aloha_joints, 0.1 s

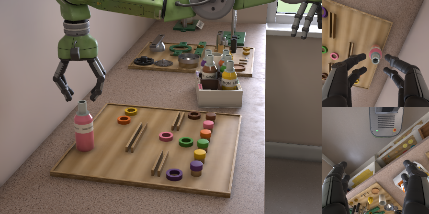R joints -8 -54 90 83 105 165 23, 356 -156 219, 0 0 -100, 0 100 0, 126, tips 18 -74 147, 18 74 147, -18 74 147, -18 -74 147. L joints 45 41 24 34 138 122 -34, 496 610 162, 0 0 -100, 61 79 0, 42, tips 18 29 147, 18 -29 147, -18 -29 147, -18 29 147. Torso joints 787. Base. Camera -437 1155 591, 70 -60 -40, -65 -76 0
[0.781, 0.713, 0.411, 0.596, 2.405, 2.131, -0.601, 0.33, 0.018, 0.029, 0.147, 0.018, -0.029, 0.147, -0.018, -0.029, 0.147, -0.018, 0.029, 0.147, -0.146, -0.941, 1.562, 1.444, 1.830, 2.879, 0.405, 1.00, 0.018, -0.074, 0.147, 0.018, 0.074, 0.147, -0.018, 0.074, 0.147, -0.018, -0.074, 0.147, 0.787, 0.000, 0.000, 0.000]

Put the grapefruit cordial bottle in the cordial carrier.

[0.780, 0.730, 0.359, 0.592, 2.439, 2.071, -0.565, 0.36, 0.018, 0.031, 0.147, 0.018, -0.030, 0.147, -0.018, -0.029, 0.147, -0.018, 0.031, 0.147, -0.148, -0.940, 1.563, 1.442, 1.829, 2.879, 0.406, 1.00, 0.018, -0.074, 0.147, 0.018, 0.074, 0.147, -0.018, 0.074, 0.147, -0.018, -0.074, 0.147, 0.787, 0.000, 0.000, 0.000]
